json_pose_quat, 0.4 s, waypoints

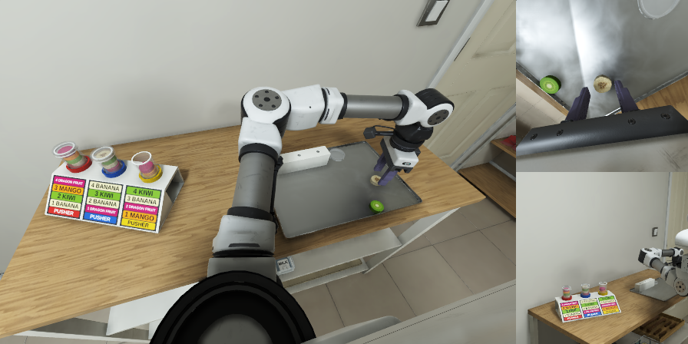R 531 -481 40, 1 0 -100, 91 -41 1, 46. Base. Head -15 49. Camera 245 -20 505, 63 -17 -75, -26 -97 0
{"arm": {"position": [0.531, -0.481, 0.040], "rotation": [0.001, 0.838, 0.545, 0.003], "gripper": 0.046}, "base": [0.000, 0.000, 0.000], "head": [-0.265, 0.853]}

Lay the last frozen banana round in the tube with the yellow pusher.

{"arm": {"position": [0.531, -0.481, 0.025], "rotation": [0.005, 0.838, 0.545, 0.000], "gripper": 0.043}}
